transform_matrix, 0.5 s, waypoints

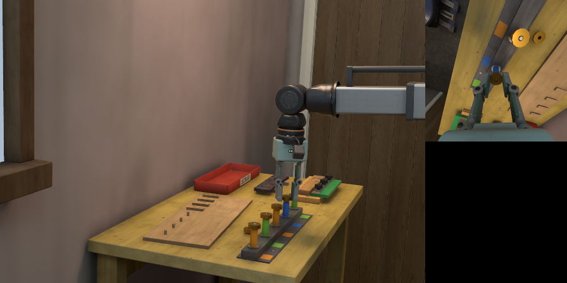R 778 4 852, 0 0 -100, 88 48 0, 25. Camera 415 1450 1220, 35 -92 -17, -93 -37 4
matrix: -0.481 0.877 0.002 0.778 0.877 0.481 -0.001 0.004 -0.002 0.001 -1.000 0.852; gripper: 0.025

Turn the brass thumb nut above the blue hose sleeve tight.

matrix: 0.725 0.689 0.000 0.778 0.689 -0.725 -0.002 0.004 -0.001 0.001 -1.000 0.853; gripper: 0.014
